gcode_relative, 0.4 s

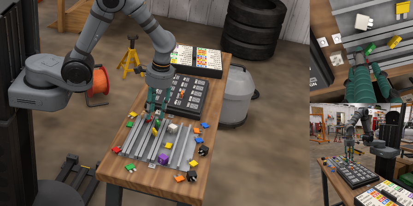R 487 -28 52, -1 1 -100, 34 -94 -1, 45. Base. Camera 499 -1274 927, -1 83 -55, 99 8 11

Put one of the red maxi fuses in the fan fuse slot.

G91 G1 X-0.9 Y0.2 Z-19.3 A-0.5 B-0.2 C0.8 S44.6
